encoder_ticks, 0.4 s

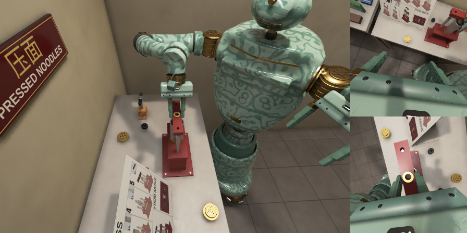R joints 102 49 -77 126 118 -100 -116, 449 -133 264, 26 26 -93, 71 -71 0, 33. L joints 87 69 -31 137 -119 121 -13, 388 248 378, 44 -30 -85, -62 -78 -5, 110. Torso joints 269. Base. Camera 806 177 734, -52 -47 -71, -67 74 0
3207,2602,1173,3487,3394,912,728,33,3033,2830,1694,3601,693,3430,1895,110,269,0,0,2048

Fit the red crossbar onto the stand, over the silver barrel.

3177,2605,1169,3496,3355,928,724,25,3033,2831,1695,3602,694,3429,1895,110,269,0,0,2048
